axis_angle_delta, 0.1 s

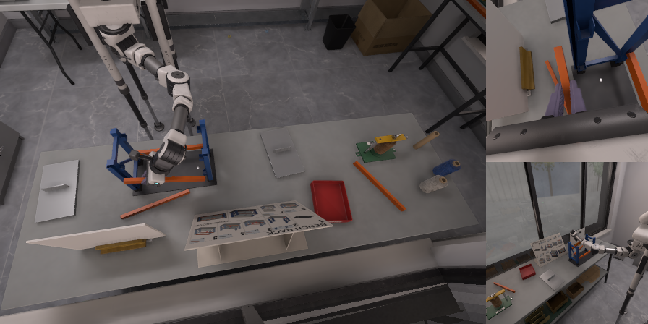R 874 53 192, -2 -62 -79, -100 3 0, 12. Base. Camera 1233 310 981, -42 13 -90, 20 98 5

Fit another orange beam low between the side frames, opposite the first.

position: -1.0 0.1 0.1; rotation: 0.99 -0.07 0.13 0.3; gripper: 0.0
base: 0.0 0.0 0.0
